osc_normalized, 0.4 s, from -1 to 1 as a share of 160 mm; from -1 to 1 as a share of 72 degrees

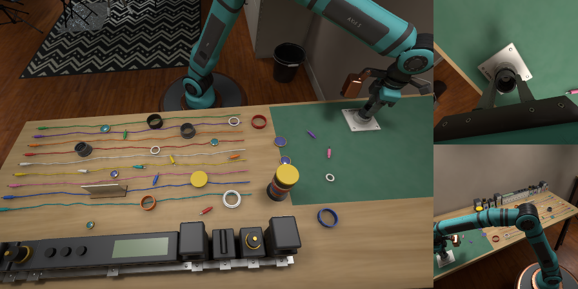R 445 685 827, 0 0 -100, 96 -30 0, 40. Base. Camera 961 160 1432, -52 -5 -85, -2 100 -5

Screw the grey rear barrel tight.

[-0.002, -0.005, -0.006, 0.000, 0.002, 0.488, 0.00, 0.000, 0.000, 0.000]
